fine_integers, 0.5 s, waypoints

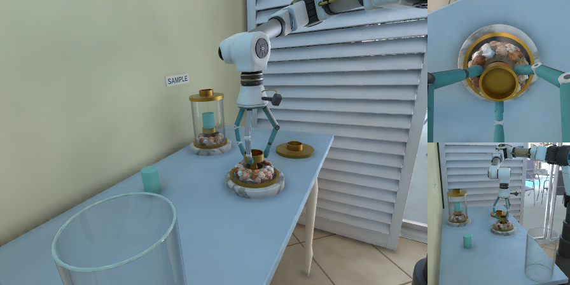R 382 -271 91, 0 0 -100, 94 35 0, 56, tips 0 -34 200, 30 16 200, -30 18 200. Base. Camera 340 391 370, 22 -92 -33, -98 -21 -7
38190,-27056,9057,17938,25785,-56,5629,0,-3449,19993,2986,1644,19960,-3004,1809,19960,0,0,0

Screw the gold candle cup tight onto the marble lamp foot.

38141,-27117,8985,28955,12202,4,3818,0,-2057,19650,1359,897,19542,-1356,684,19555,-3,13,-2
